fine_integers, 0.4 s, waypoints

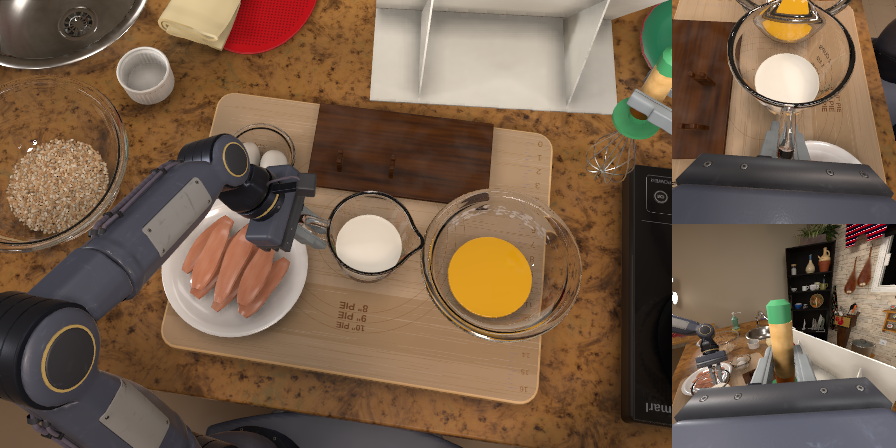R 551 -274 1258, 53 85 -7, 85 -53 1, 26. L 417 93 991, -6 -56 -83, -100 9 1, 13. Base. Camera 119 3 1914, 33 7 -94, 14 -99 -2
55116,-27401,125841,-16743,-9367,-15615,2577,41692,9299,99144,17894,-19498,5383,1347,0,0,0

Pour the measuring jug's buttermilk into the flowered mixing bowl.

55044,-27377,125904,-16732,-9368,-15631,11,42360,8594,106100,17874,-20261,4995,0,1,-3,1
